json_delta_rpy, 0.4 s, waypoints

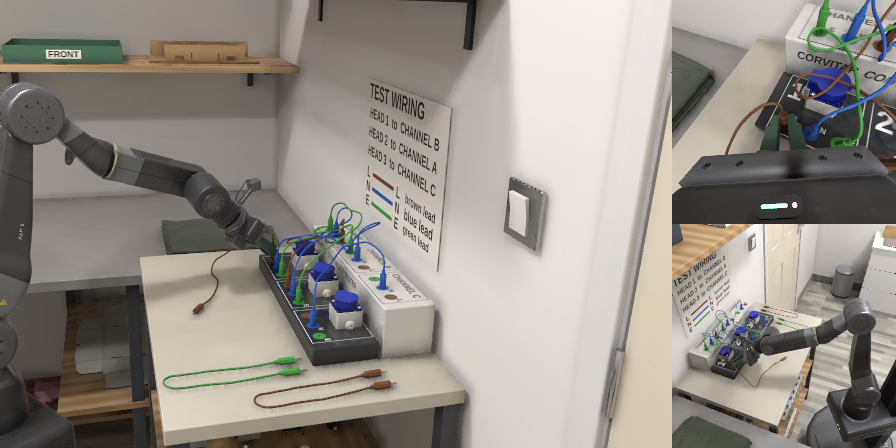R 634 -203 64, 72 -10 -69, -11 -99 3, 11. Base. Camera -481 -1269 636, 75 59 -31, 63 -78 4

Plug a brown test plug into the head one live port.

{"arm": {"position": {"x": 0.2, "y": -0.2, "z": -17.7}, "rotation": {"roll": 0.1, "pitch": 1.1, "yaw": 0.0}, "grip": 0.00}, "base": {"forward": -0.1, "left": 0.0, "turn_left": 0.0}}
